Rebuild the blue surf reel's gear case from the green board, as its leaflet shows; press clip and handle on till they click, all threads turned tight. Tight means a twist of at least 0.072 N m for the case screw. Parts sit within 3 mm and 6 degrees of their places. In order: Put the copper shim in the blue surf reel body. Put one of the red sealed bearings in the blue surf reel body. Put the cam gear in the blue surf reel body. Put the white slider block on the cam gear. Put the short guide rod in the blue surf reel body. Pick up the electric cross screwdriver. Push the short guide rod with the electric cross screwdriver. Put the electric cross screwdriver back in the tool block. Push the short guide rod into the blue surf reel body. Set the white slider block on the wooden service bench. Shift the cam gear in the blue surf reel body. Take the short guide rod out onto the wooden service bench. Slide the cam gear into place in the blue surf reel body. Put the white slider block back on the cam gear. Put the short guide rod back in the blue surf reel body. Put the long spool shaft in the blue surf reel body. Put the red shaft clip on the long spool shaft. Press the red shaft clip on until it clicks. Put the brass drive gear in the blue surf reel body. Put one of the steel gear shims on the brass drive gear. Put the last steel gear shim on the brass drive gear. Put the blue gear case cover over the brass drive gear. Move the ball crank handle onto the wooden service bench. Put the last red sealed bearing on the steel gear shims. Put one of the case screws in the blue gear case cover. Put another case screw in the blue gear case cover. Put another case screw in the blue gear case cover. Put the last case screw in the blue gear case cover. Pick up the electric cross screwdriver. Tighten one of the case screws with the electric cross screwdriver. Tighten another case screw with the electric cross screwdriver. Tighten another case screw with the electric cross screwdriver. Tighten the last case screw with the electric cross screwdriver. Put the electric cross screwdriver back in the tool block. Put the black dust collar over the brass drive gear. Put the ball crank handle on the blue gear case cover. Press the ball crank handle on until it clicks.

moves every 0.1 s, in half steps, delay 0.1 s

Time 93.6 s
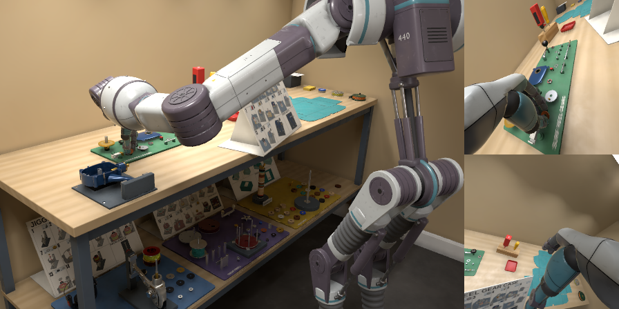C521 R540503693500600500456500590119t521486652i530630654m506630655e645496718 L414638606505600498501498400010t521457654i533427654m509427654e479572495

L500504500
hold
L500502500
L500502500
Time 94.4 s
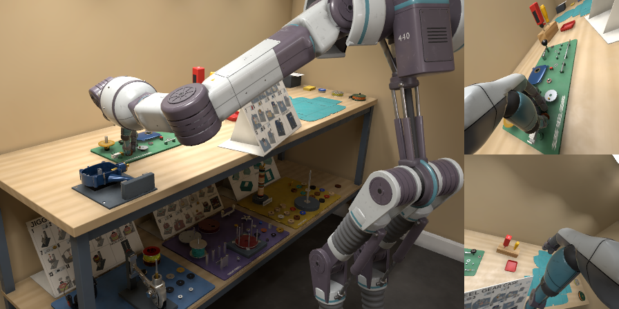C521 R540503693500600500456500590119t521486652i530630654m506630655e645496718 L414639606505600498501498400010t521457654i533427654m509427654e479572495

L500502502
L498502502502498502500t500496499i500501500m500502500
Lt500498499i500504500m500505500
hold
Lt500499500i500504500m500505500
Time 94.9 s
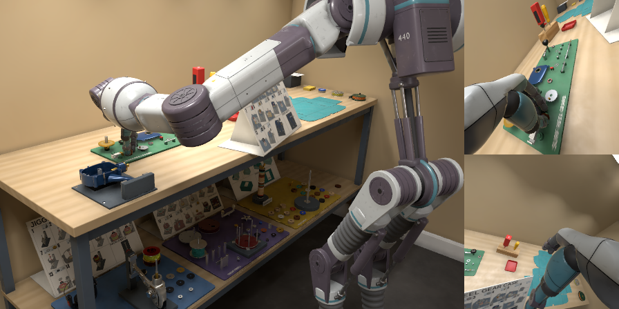C521 R540503693500600500456500590119t521486652i530630654m506630655e645496718 L414639606504600499502499400008t521457653i533428654m509429654e479573495

Lt500500501i500504500m500505500
Lt500501500i500504500
Lt500500499i500504500
L500502500t500494498i500500499m500501499
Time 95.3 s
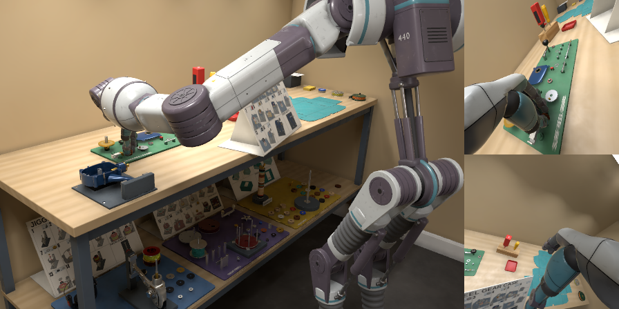C521 R540503693500600500456500590119t521486652i530630654m506630655e645496718 L414639607504600499502499400004t521458654i534433654m509435655e479573495

Lt501491498i499500499m500501499
L500502500
Lt501494499i499501500
L500502502i500502499
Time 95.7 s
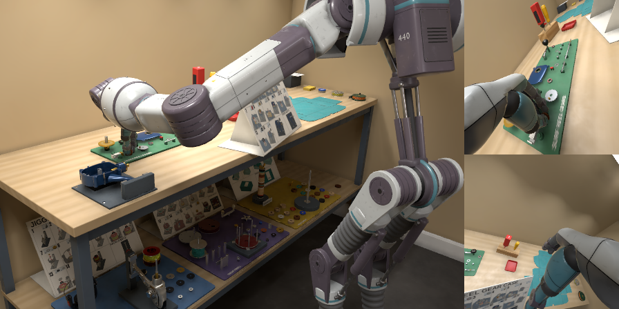C521 R540503693500600500456500590119t521486652i530630654m506630655e645496718 L414639606504600499502499400001t521455653i533432654m509436654e479573495

Li500503499
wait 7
L500500502t501497499i500501500
L500498502t500499500i500501500
L500494502t500501500i500499500
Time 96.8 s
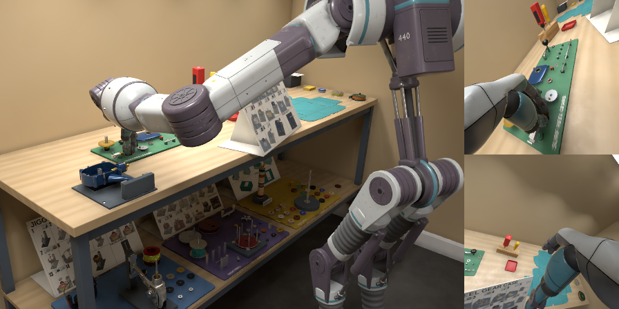C521 R540503693500600500456500590119t521486652i530630654m506630655e645496718 L414639607504600499502499400000t521455653i533433654m509436654e479573495

L500488502m500499500
Lt500501500i500498500m500498500
Lt500503500i500496500m500494500
Lt500502500i500496501m500492501
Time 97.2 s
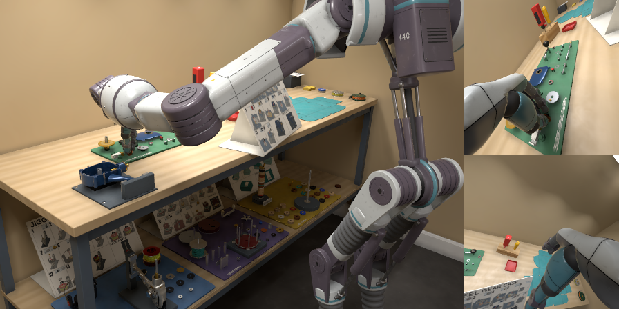C521 R540503693500600500456500590119t521486652i530630654m506630655e645496718 L414637607504600499502499400002t521456653i533432654m509435654e479572495

Lt501500500i500496501m500493501
L498496500
L496478499500502500500
L494460499
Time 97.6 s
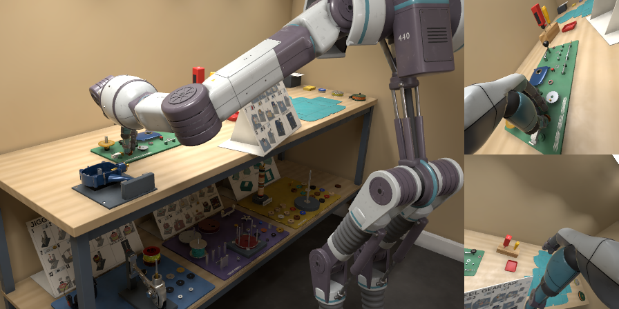C521 R540503693500600500456500590119t521486652i530630654m506630655e645496718 L414636607504600499502499400010t521457653i533428655m509427654e479571495

L492464500
L491478498
L494490499
L498496500
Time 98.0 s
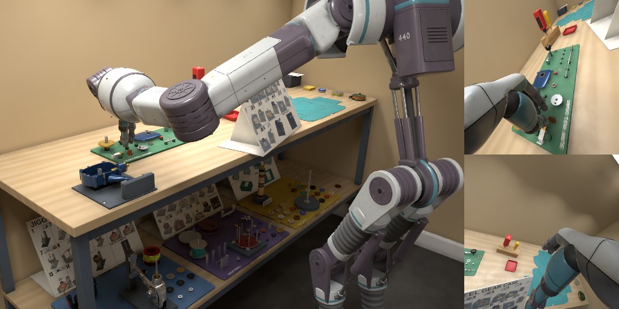C521 R540503693500600500456500590119t521486652i530630654m506630655e645496718 L413630606504600499501499400010t521457653i533427655m509427655e478569495

L500498500
hold
hold
hold
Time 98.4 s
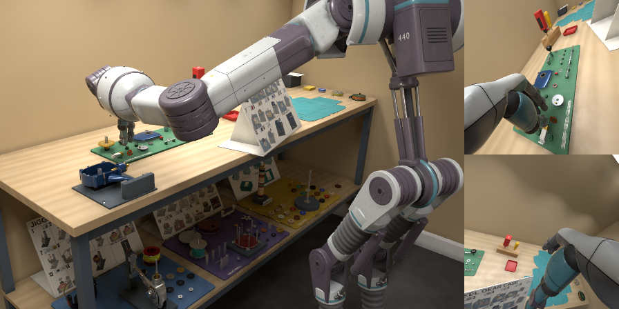C521 R540503693500600500456500590119t521486652i530630654m506630655e645496718 L412629606504600499501499400010t521457653i533427655m509427655e478569495

Li500499500
Lt518493500i501489502m500493503
Lt547474489i505446498m501462508
Lt560454471i504420484m500425500
Lt545439453i502417468m497401474
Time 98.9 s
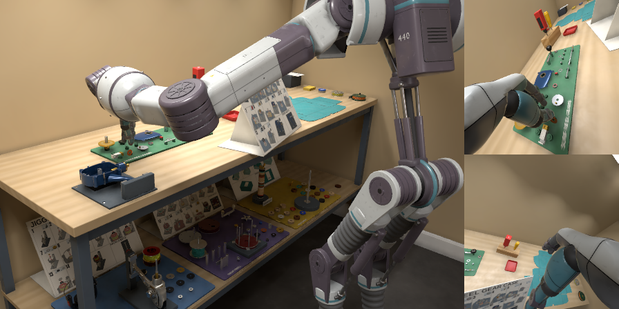C521 R540503693500600500456500590119t521486652i530630654m506630655e645496718 L412629606504600499501499400023t553444650i537396657m510405661e478569495

Lt508436446
Lt492458463i499477482
Lt490481484i500491491m499487489
Lt499502502i496507508m499503502
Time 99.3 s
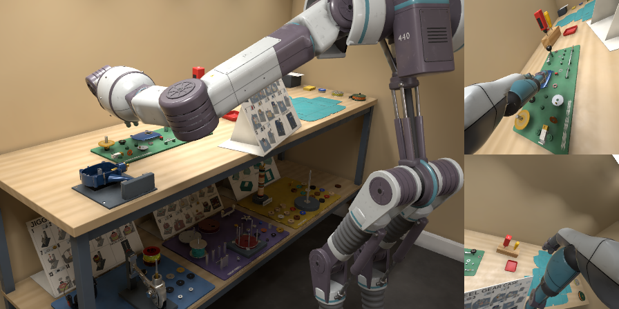C521 R540503693500600500456500590119t521486652i530630654m506630655e645496718 L412629606504600499501499400032t579376593i537329626m507318634e478569495

Lt496518513i489545529m498553523
Lt485534517i489588534m500611505
Lt469549510i493596520m502616460
Lt460551495i499571501m503575444
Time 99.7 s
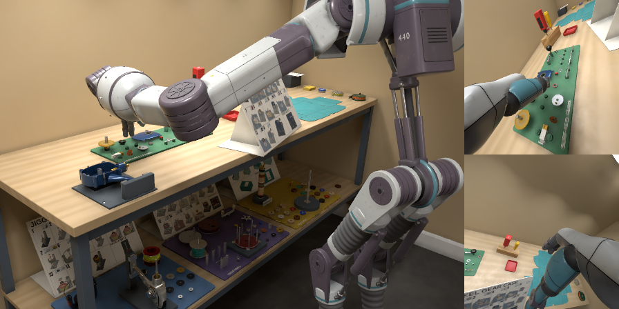C521 R540503693500600500456500590119t521486652i530630654m506630655e645496718 L412629606504600499501499400000t568398609i526387658m506399651e478569495

Lt469538491m502524460
Lt482521492m501504488
Lt491506496i501507498m501501493
Lt498502498m500500494
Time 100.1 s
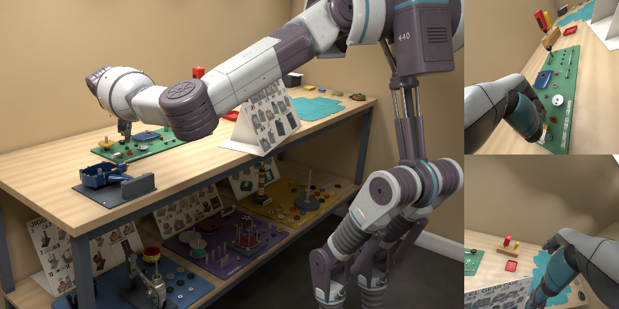C521 R540503693500600500456500590119t521486652i530630654m506630655e645496718 L412629606504600499501499400000t532443601i526438654m508446599e478569494

L500496500502500500500t498502499i501505499
L500490498504500499500i500502499
L500488498506500501500i500499500m500500499
L500488498506500501500
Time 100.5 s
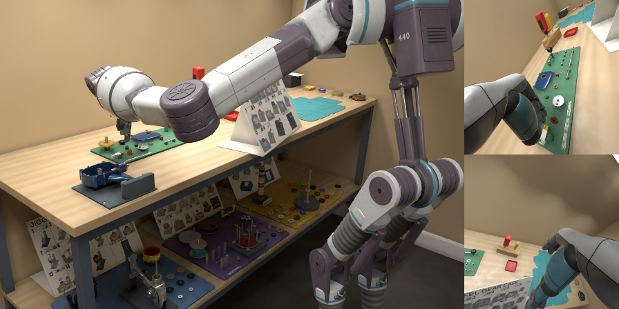C521 R540503693500600500456500590119t521486652i530630654m506630655e645496718 L412628606504600501501501400000t530446600i526441653m508446593e478570494

L499490496508500500500
L501492496510500500500
L501494496513500502500
L501492496513500502500
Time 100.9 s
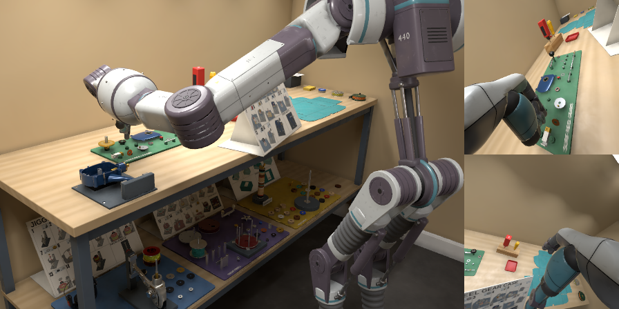C521 R540503693500600500456500590119t521486652i530630654m506630655e645496718 L412626606504600508501508400000t530446600i526441653m508446593e481573493

L501494494513500502500
L499496494513500502500
L499500496512500500500
L501500496512500500500
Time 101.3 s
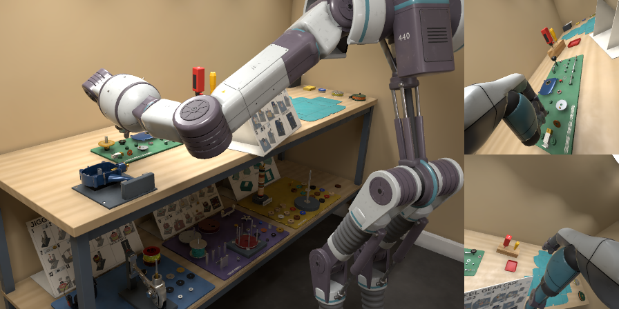C521 R540503693500600500456500590119t521486652i530630654m506630655e645496718 L412624605502598518501518402000t530446600i526441653m508446593e486578491

L501502494513498502500
L501502494513498502500
L501504496513500502500
L499506496513500502500
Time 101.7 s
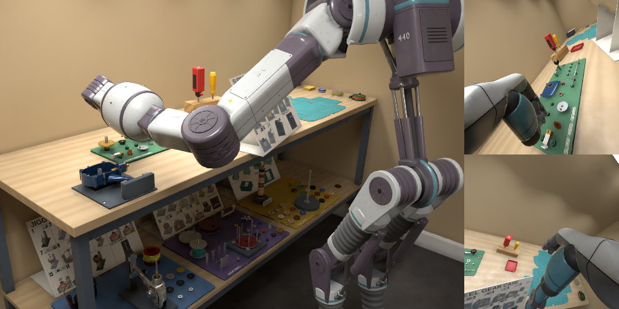C521 R540503693500600500456500590119t521486652i530630654m506630655e645496718 L412625605501596527501527404000t530446600i526441653m508446593e491584491

L499508496513500502500
L501508496510500500500
L501510496510500500500
L500510498510500500500
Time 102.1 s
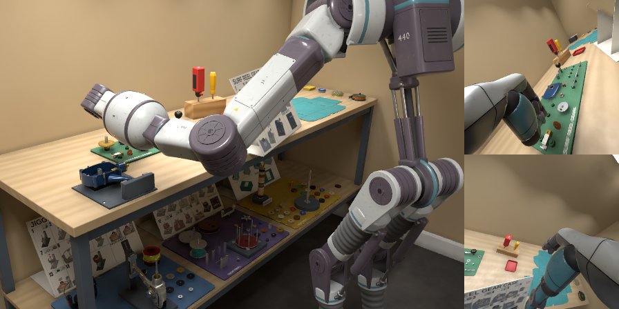C521 R540503693500600500456500590119t521486652i530630654m506630655e645496718 L412626604501593536501536407000t530446600i526441653m508446593e496591492

L500514498508500500500
L500512498508500500500
L502512498
L500506498502500502500
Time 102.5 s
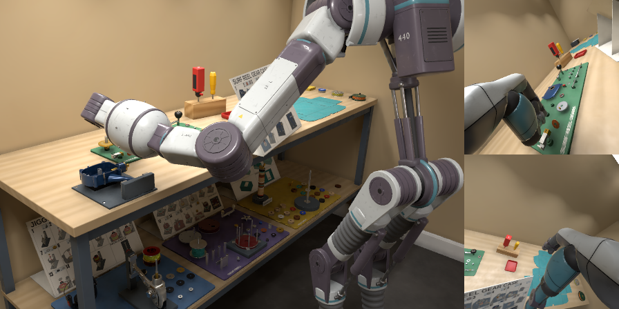C521 R540503693500600500456500590119t521486652i530630654m506630655e645496718 L413629604501591541501541409000t530446600i526441653m508446593e499595493

hold
L500502500
hold
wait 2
L509514502
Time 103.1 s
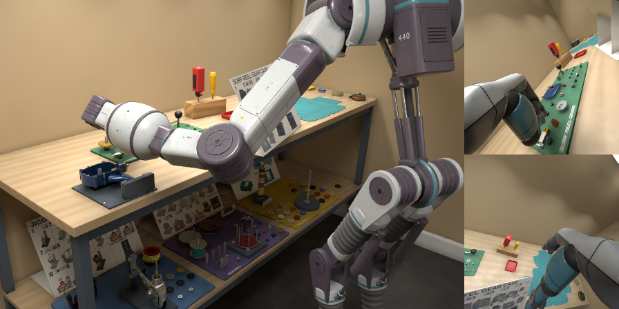C521 R540503693500600500456500590119t521486652i530630654m506630655e645496718 L412629604500591542501542409000t530446600i526441653m508446593e499595493

L515526503502498500500e513510495
L511528502e512510498
L502520502
L500514502
